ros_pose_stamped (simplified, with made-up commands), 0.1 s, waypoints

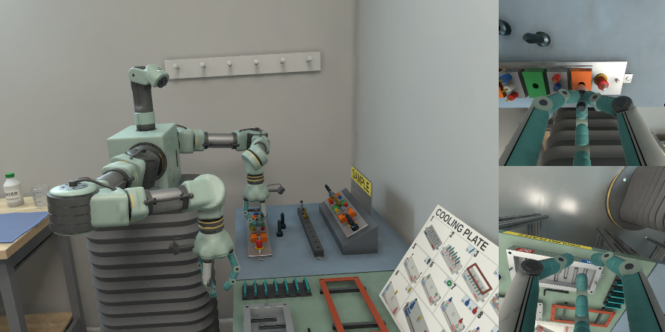R 259 -463 985, 0 0 -100, 31 95 0, 30, tips 0 -22 147, 20 12 147, -20 12 147. L 378 28 944, 0 0 -100, 50 -87 0, 7, tips 0 11 146, 10 -6 146, -10 -6 146. Base. Camera 347 -1332 1502, 1 97 -25, 100 -2 -6
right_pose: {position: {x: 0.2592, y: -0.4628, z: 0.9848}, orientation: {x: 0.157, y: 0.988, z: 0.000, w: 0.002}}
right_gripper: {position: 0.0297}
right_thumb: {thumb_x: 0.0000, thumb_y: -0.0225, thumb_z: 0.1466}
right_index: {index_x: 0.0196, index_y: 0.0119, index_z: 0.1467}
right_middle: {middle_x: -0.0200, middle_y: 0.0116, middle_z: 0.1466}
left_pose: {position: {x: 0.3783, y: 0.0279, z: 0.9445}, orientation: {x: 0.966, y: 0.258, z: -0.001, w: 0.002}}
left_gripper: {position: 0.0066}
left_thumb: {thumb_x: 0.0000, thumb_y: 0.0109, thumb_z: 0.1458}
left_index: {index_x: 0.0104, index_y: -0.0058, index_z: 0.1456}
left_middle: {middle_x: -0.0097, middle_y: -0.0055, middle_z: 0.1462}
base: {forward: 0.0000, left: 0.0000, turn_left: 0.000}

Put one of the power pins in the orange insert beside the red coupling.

right_pose: {position: {x: 0.2594, y: -0.4629, z: 0.9847}, orientation: {x: 0.157, y: 0.988, z: 0.000, w: 0.002}}
right_gripper: {position: 0.0298}
right_thumb: {thumb_x: 0.0000, thumb_y: -0.0215, thumb_z: 0.1457}
right_index: {index_x: 0.0197, index_y: 0.0119, index_z: 0.1466}
right_middle: {middle_x: -0.0194, middle_y: 0.0116, middle_z: 0.1469}
left_pose: {position: {x: 0.3781, y: 0.0275, z: 0.9336}, orientation: {x: 0.965, y: 0.262, z: 0.000, w: 0.001}}
left_gripper: {position: 0.0000}
left_thumb: {thumb_x: 0.0000, thumb_y: 0.0017, thumb_z: 0.1410}
left_index: {index_x: -0.0018, index_y: 0.0006, index_z: 0.1381}
left_middle: {middle_x: 0.0030, middle_y: 0.0013, middle_z: 0.1385}
base: {forward: -0.0001, left: 0.0000, turn_left: 0.002}
